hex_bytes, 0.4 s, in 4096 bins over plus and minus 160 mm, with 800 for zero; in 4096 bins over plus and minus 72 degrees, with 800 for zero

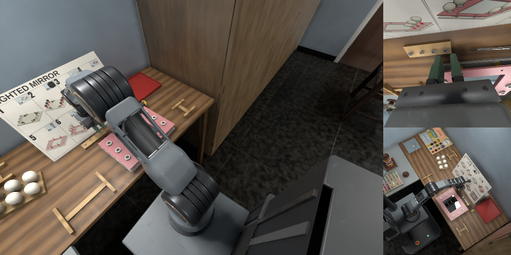R -416 612 468, 1 100 -1, 56 1 83, 17. Base. Head -55 53. Camera 1454, 0 80 61, 100 0 0

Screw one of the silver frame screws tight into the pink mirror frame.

8307EA8AA8028037BCD0B800800800800800
